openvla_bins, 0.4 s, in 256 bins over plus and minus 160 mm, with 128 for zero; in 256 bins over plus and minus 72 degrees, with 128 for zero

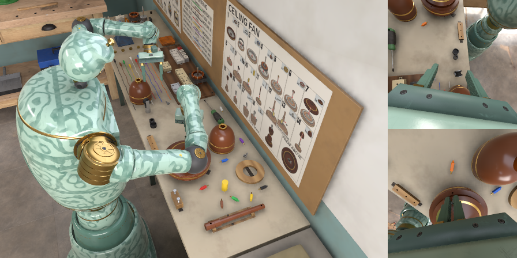R -17 18 1417, 1 72 70, 99 8 -10, 8. L -189 -234 1546, 6 97 24, -99 8 -8, 66. Base. Camera 1103, -1 -72 -70

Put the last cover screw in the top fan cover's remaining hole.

129 136 141 128 129 127 0 128 128 128 128 128 128 154 128 128 128
